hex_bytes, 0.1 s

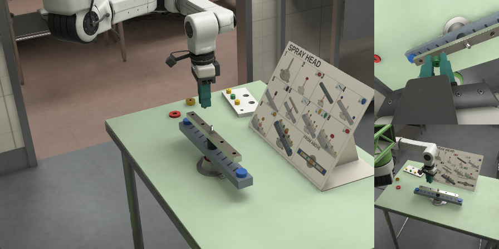R 2 753 1532, 0 100 0, 20 0 -98, 17. Base. Camera 935, -3 47 88, 100 6 0

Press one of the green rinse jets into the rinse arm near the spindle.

7D08367E97FE8037EEEA9800800800
